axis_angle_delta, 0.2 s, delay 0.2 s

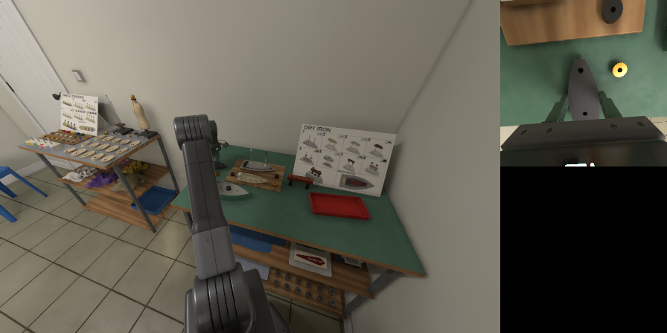R 747 -54 25, 0 0 -100, -84 55 0, 57. Camera -83 -25 603, 77 -23 -60, -28 -96 0

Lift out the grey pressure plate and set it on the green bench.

position: 0.0 -0.1 -1.1; rotation: 0.52 -0.86 -0.03 0.1; gripper: 4.7
